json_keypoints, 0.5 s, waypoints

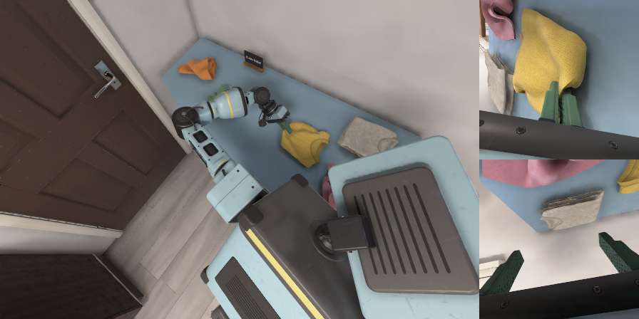R 435 28 999, 74 18 -64, -24 97 0, 110. L 419 375 856, 18 -70 -69, -16 67 -72, 4. Base. Camera 2 72 1746, 17 36 -92, 76 -64 -10
{"right": {"points": [345.8, 6.1, 1076.4, 450.4, -34.9, 999.0, 419.6, 91.2, 999.4]}, "left": {"points": [396.9, 459.3, 938.5, 417.0, 383.4, 846.9, 420.9, 367.1, 864.5]}, "base": [0.0, 0.0, 0.000]}

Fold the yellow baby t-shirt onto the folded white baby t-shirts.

{"right": {"points": [345.9, 6.0, 1076.4, 450.5, -35.1, 999.0, 419.7, 91.0, 999.4]}, "left": {"points": [395.3, 463.7, 934.8, 416.1, 385.9, 845.0, 420.1, 369.3, 863.9]}, "base": [0.2, 0.1, 0.000]}
